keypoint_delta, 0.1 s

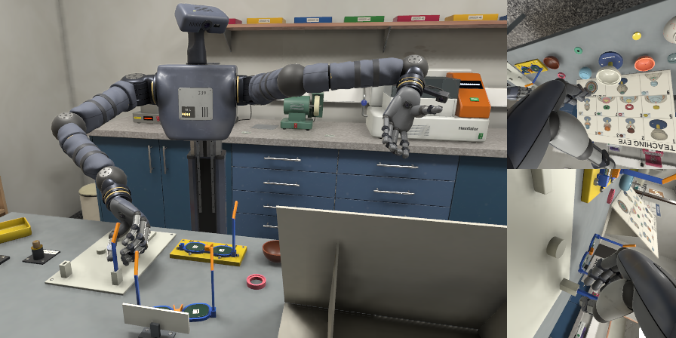R -283 405 674, -16 45 -88, 99 7 -14, 17, tips 15 31 124, 21 63 125, 4 63 125, -12 64 122, -27 66 109. L 368 154 785, -4 15 -99, 47 -87 -15, 96, tips 15 12 123, 21 -106 124, 4 -106 125, -13 -107 122, -28 -104 102. Base. Camera 462, 0 29 96, 100 0 0

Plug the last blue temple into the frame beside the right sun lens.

R498499492496500500505501498t500500500i500500500m500500500l500500500 L500500500 B500500500
